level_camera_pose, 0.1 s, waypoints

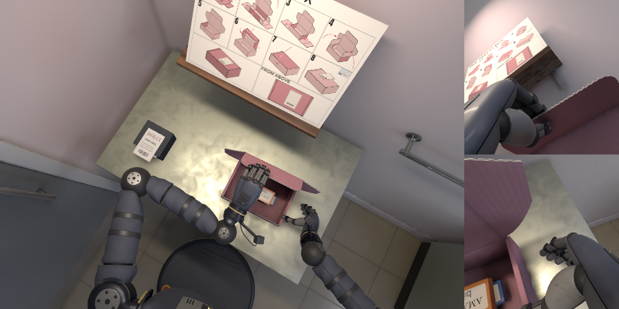R 235 1158 36, -52 76 39, 84 37 40, 79, tips 15 0 125, 21 94 126, 4 94 126, -13 95 122, -28 95 107. L 107 962 154, 45 50 74, -23 87 -44, 0, tips 16 -40 124, 21 -54 125, 4 -53 126, -13 -53 123, -28 -56 109. Base. Camera 1231, 0 98 22, 100 0 0
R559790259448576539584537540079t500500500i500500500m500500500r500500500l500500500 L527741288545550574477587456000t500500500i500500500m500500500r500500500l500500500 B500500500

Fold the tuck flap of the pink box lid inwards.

R559792259450577538585535540065t488510500l500499500 L526749286547541578482591463000t502483494i500507498m500508496r501508496l500503499
